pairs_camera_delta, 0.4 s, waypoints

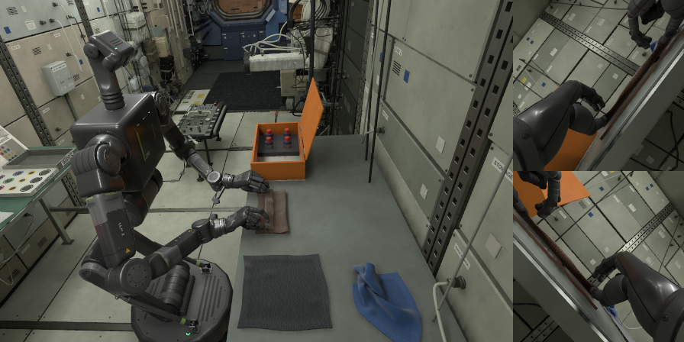R 27 191 1100, 91 37 17, 40 -88 -25, 19, tips 15 31 124, 24 64 125, 6 64 125, -10 40 63, -22 40 56. L 34 79 1269, 91 37 17, -35 48 80, 17, tips 15 -31 124, 25 -63 126, 7 -63 125, -10 -40 63, -22 -40 55. Base. Camera 797, -7 -83 -55

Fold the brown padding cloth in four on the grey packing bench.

R: position x=-2 y=-3 z=-2 grip=+7 thumb thumb_x=+0 thumb_y=-5 thumb_z=+0 index index_x=+0 index_y=+3 index_z=+0 middle middle_x=+0 middle_y=+3 middle_z=+0 ring ring_x=+0 ring_y=+0 ring_z=+2 little little_x=+1 little_y=+0 little_z=+3 | L: position x=-2 y=-3 z=-2 grip=+9 thumb thumb_x=+0 thumb_y=+4 thumb_z=+0 index index_x=-1 index_y=-4 index_z=-1 middle middle_x=-1 middle_y=-5 middle_z=+0 ring ring_x=+0 ring_y=+0 ring_z=+2 little little_x=+0 little_y=+0 little_z=+3 | base forward=+0 left=+0 turn_left=+0.0
